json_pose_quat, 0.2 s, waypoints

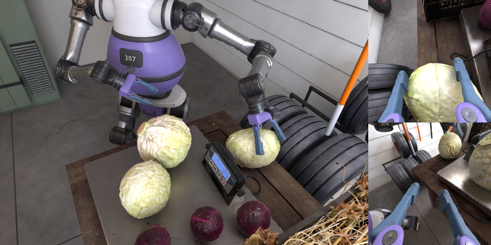R 367 181 144, -16 88 -44, 94 -1 -34, 47. L 468 653 126, 39 50 -77, 80 -60 2, 100. Camera 1106 522 739, -71 -20 -67, -29 96 2
{"right": {"position": [0.367, 0.181, 0.144], "rotation": [0.464, -0.662, -0.531, -0.255], "gripper": 0.047}, "left": {"position": [0.468, 0.653, 0.126], "rotation": [0.142, -0.840, -0.424, -0.307], "gripper": 0.100}}

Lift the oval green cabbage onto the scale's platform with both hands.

{"right": {"position": [0.358, 0.210, 0.134], "gripper": 0.038}, "left": {"position": [0.452, 0.638, 0.116], "rotation": [0.142, -0.845, -0.422, -0.296]}}
